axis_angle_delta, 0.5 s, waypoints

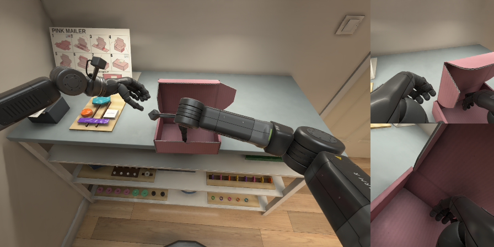R 515 22 908, 0 0 -100, 100 0 0, 62, tips 15 9 124, 21 86 126, 4 85 125, -12 86 122, -27 89 109. L 542 170 1033, -8 -66 -75, -99 13 -1, 47, tips 15 -16 125, 21 -78 126, 4 -78 125, -13 -78 122, -28 -81 110. Base. Head 2 45. Camera 88 6 1407, 69 2 -73, 4 -100 0

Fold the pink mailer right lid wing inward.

right position: -4.2 -6.0 8.0; rotation: 0.02 -0.04 1.00 9.5; gripper: 5.7; thumb: 0.0 0.4 0.0; index: 0.0 -0.3 -0.1; middle: 0.0 -0.1 -0.1; ring: 0.0 -0.2 0.0; little: 0.0 -0.3 0.0
left position: -8.3 -0.4 -2.5; rotation: 0.98 -0.13 0.18 20.1; gripper: 5.2; thumb: 0.0 0.2 0.0; index: 0.0 -0.2 0.0; middle: 0.0 -0.2 0.0; ring: 0.0 -0.3 0.0; little: 0.0 -0.2 0.0
base: 0.0 0.0 0.0
head: -0.2 -0.1
